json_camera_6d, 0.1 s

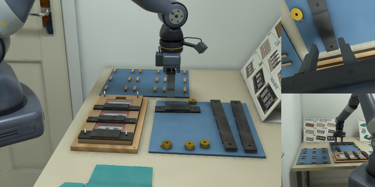R 89 -11 1056, 1 92 39, -7 39 -92, 42. Base. Camera 480, -2 -92 -40
{"arm": {"position": [0.089, -0.011, 1.056], "rotation": [0.998, 0.015, -0.065, -0.066, 0.395, -0.916], "gripper": 0.042}, "base": [0.000, 0.000, 0.000]}

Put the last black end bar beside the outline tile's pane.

{"arm": {"position": [0.094, -0.004, 1.058], "rotation": [0.998, 0.014, -0.065, -0.065, 0.395, -0.916], "gripper": 0.042}, "base": [0.000, 0.000, 0.000]}
